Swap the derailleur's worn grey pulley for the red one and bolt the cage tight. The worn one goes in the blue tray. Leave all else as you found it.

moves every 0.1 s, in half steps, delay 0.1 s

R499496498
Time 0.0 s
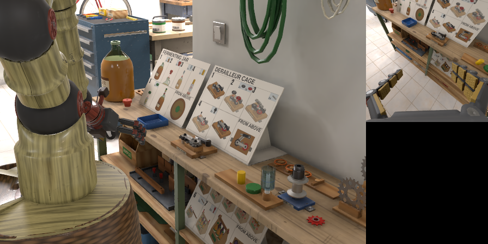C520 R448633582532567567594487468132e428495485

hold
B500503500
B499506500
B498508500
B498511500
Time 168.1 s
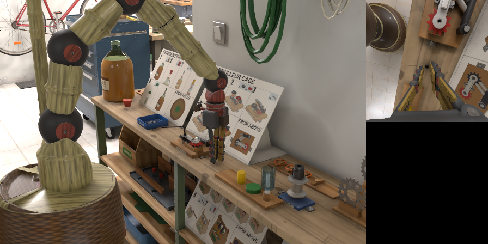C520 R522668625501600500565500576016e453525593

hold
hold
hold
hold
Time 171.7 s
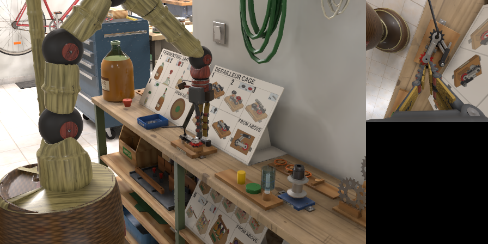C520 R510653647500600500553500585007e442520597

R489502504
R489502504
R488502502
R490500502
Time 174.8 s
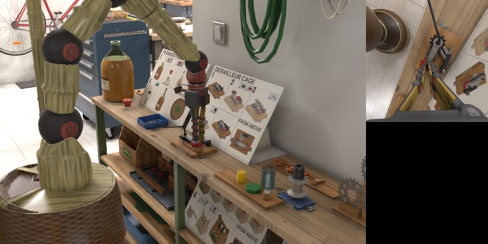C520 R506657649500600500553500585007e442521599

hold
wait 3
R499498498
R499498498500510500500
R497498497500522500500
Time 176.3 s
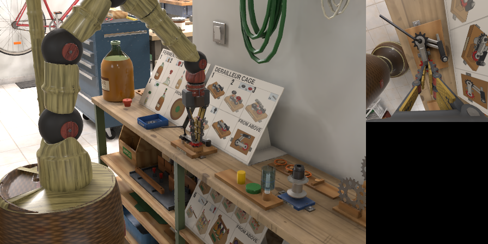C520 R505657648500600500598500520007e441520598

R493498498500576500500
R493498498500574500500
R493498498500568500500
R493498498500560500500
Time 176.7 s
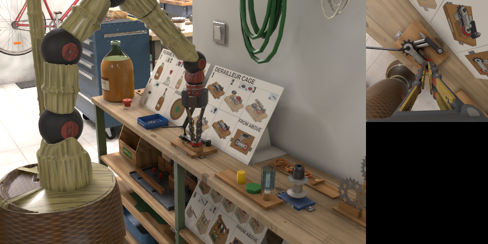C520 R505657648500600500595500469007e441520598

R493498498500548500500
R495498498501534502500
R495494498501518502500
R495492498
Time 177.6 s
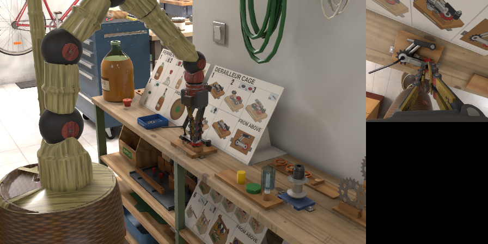C520 R504657648500600500581500441007e440520598

R495492498
R495494498500498500510
hold
hold
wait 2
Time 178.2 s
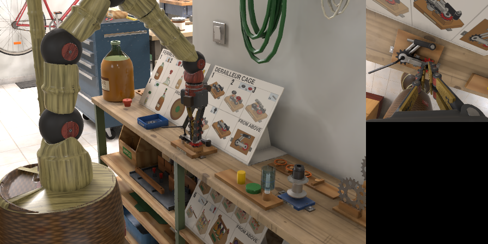C520 R504657648500600500581499441009e440520598

R499496498
R502496499
R501480497
R499462498500498500500
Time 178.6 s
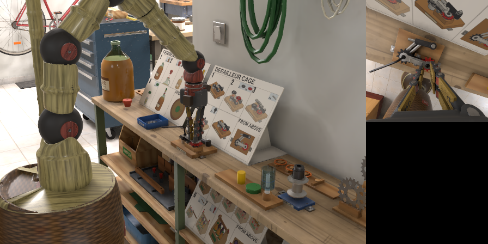C520 R504657648500600499581500441017e440520598

R497452499500484500500
R497456499500466500500
R496466501499450498500
R494478502497442499500
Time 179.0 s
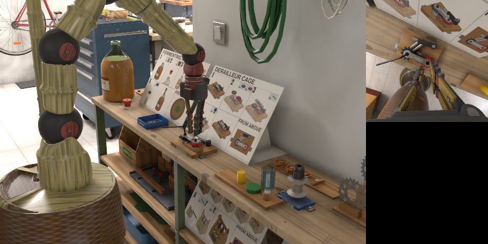C520 R504648648500600500589500454017e437517595

R493484505497438499500
R492486507498438501500
R490486508498438501500
R488488509497436499500
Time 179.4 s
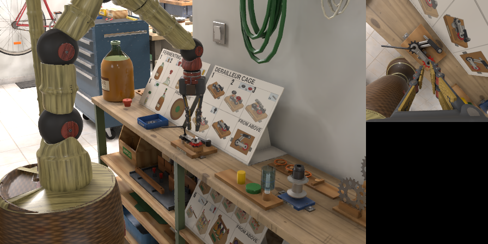C520 R503646650501600499600499495017e435517595

R490490508497436499500
R490492508498438501503
R491492510498438501500
R489492511498438501500
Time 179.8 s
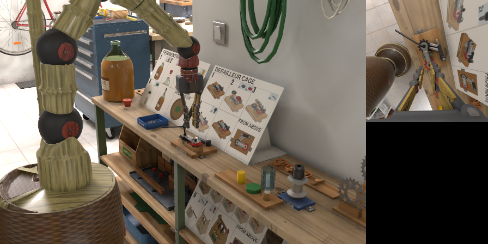C520 R501645652502600498592499538017e434516596

R486492509497438499500
R488494509497438499500
R488494509498436501500
R489496511496436501500
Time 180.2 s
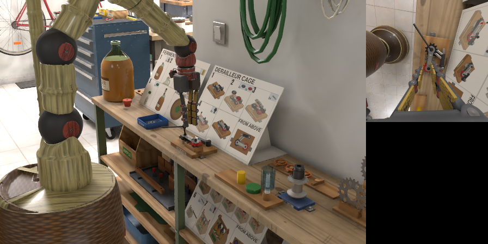C520 R499644654504600498567499574020e432516596

R489496511496438501500
R489496511496438500500
R488494509497438499500
R488494509498438501500
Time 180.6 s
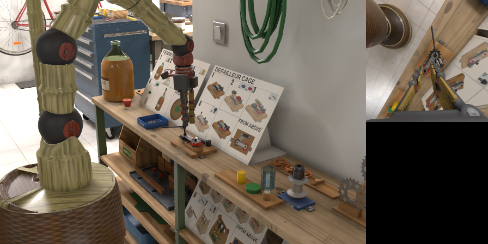C520 R497644657505600497529501596020e431516597

R488496509496438501500
R489498511496438501503
R489498511496438500500
R489496511496438500500
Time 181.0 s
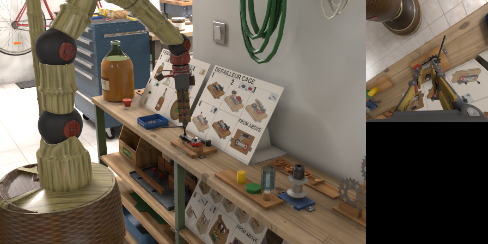C520 R495644659506600497486504599020e430516598

R489494511494436502500
R488496509494436502500
R489498511496438501500
R488498509496438501500
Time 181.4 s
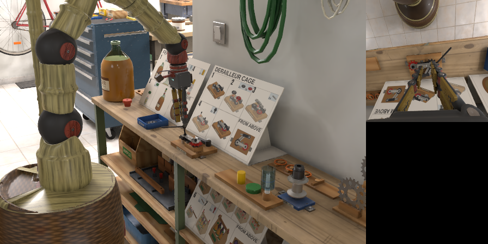C520 R493644661507600496445507583023e430516599

R489496511494438502500
R488496509494438500500
R489496511494438500500
R486496509494438502500
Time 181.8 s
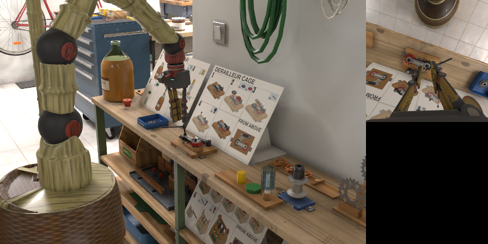C520 R491644664508600496415509552023e429516600

R487496511494438502500
R489498511494438502500
R489498511494438502500
R488496509494438502500
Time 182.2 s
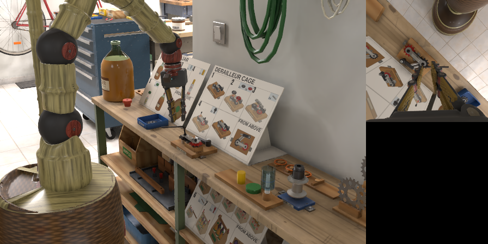C520 R488644666508600495401509511023e429516601

R488496509494438502500
R488496509494438502500
R489498511493438503500
R489498511492438501500
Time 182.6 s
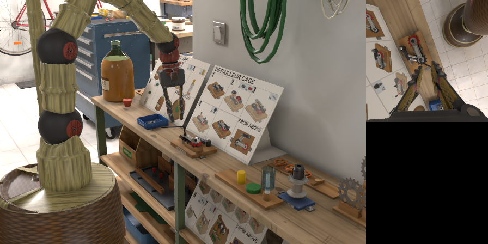C520 R486644668509599495405507468023e428516602

R489498511492438501500
R488498509494438502500
R488498509494440502500
R489500506493444503500
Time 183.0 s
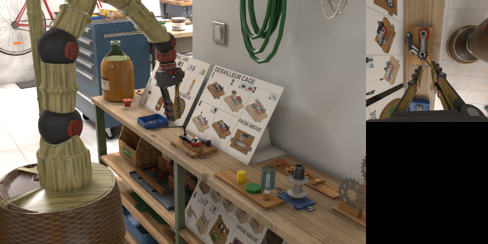C520 R484644671510599494428503431023e427516603

R491500505494454502500
R495500504496468501500
R496498501498484501500
R497496499
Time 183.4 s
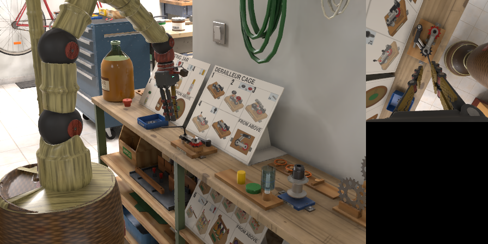C520 R483645672511599494450500413023e427516605

hold
hold
hold
R496500495500496500500
R495504493500490500500
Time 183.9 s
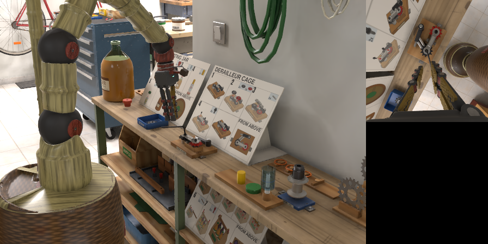C520 R483645672511599493452499412023e427516604

R494510489502482499500
R493512488502476499500
R493514486500474500500
R493514488500476500500
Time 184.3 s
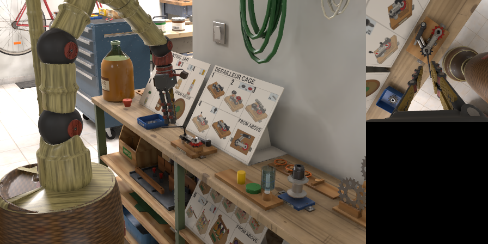C520 R482648670512599496465500406023e427516603

R495516491500484500500
R495518493500490500500
R496520495
R499520498
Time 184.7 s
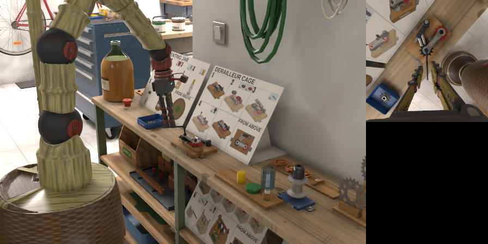C520 R481652669512599496473500404023e427517604

hold
R499502498
hold
R497496497502500499477
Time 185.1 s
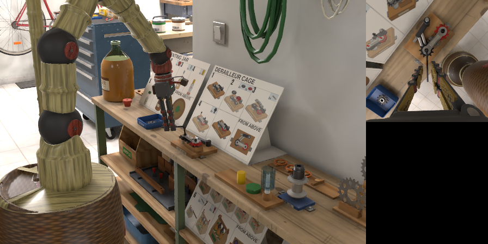C520 R481654669512599496473500404023e428518605

hold
hold
hold
hold
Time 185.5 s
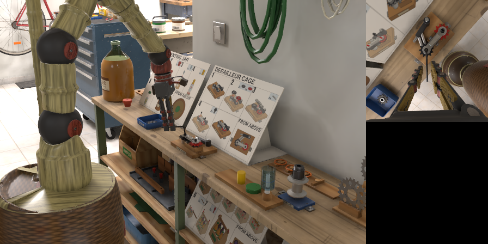C520 R481654669512599497473500404022e428517604

hold
hold
hold
hold
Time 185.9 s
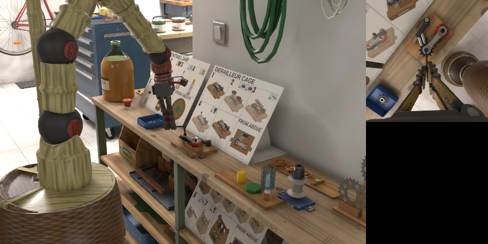C520 R481654669512599497473500404004e428517604

hold
hold
hold
R501496497501500504500
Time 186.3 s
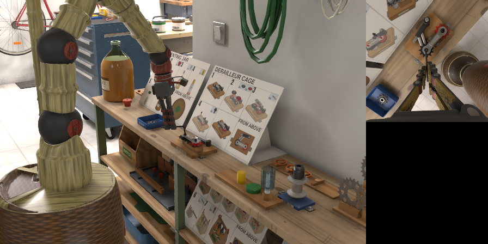C520 R481654669512599497473500404003e428517604

R503492497502500510500
R505490496504500516500
R504490494504500518500
R502492495505500513500
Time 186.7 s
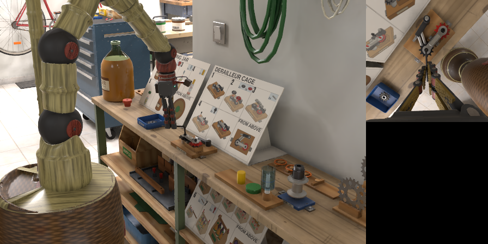C520 R482652669503600499473500404003e430518604

hold
hold
hold
hold
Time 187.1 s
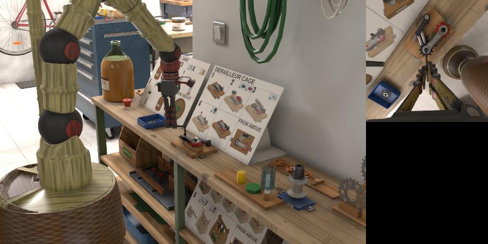C520 R483652669500600500473500404003e431518604

hold
R501498502500512500500
R503498507500526500500
R508498516500544500500
R512498521500558500500
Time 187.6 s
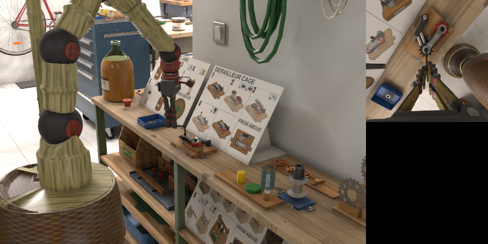C520 R483652670500600500462500407003e432518605

R521498527502578499500
R528498528502592499500
R535498525502600499500
R539498520502602499500
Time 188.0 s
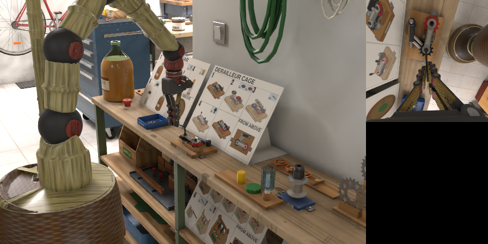C520 R487652676500600499419499441003e436521610

R542498510503602497500
R544498503503602497500
R545498494501602497500
R545498488501602497500
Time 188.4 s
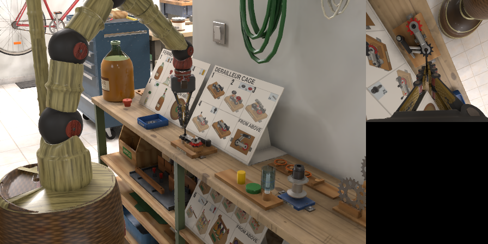C520 R496652678499600500400500507003e441524612

R541498478501600497500
R537498473501600497500
R532500467499602498500
R526500461499602498500
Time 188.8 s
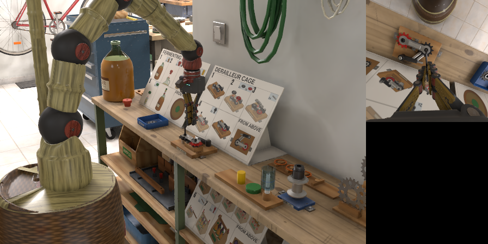C520 R504652675499600500428499570003e444525611

R520500456499602498500
R512498453499600498500
R503500452499600498500
R497500452499600498500
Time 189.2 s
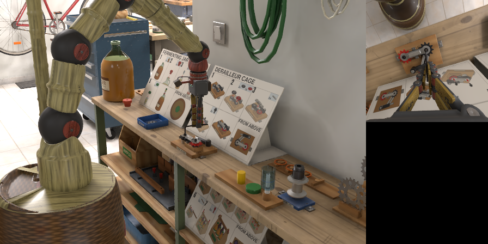C520 R508652667499600500490500600003e445523607

R489500453499602498500
R481500454497602499500
R474500458497602499500
R467500463497600499500
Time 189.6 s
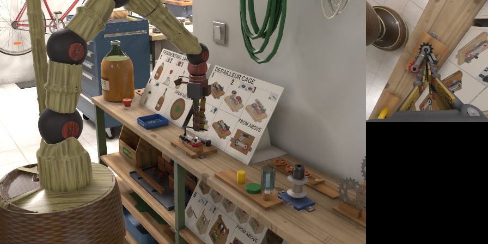C520 R506652658500600501557500582003e441520602

R461500470500600500500
R457500477498600501500
R454500485498602501500
R454500491498598501500
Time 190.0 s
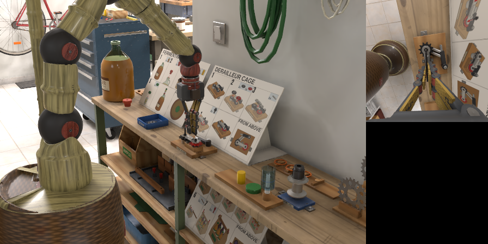C520 R499652653500600500596500527003e436518598

R459500498500588500500
R465500502501572502500
R474500505501554502500
R482500504501538502500
